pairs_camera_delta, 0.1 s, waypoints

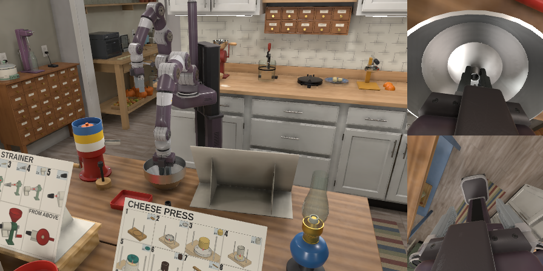R -376 -281 1853, 2 91 40, -42 -36 83, 94. L -179 196 1481, 2 91 41, -98 -6 18, 21. Base. Camera 1588, -1 -91 -40

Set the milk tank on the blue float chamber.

R: position x=+0 y=+0 z=+0 rotation rx=-0.1 ry=+0.0 rz=+0.0 | L: position x=-11 y=-45 z=-20 rotation rx=-0.3 ry=+0.0 rz=+0.1 grip=-21 | base forward=+0 left=+0 turn_left=+0.0
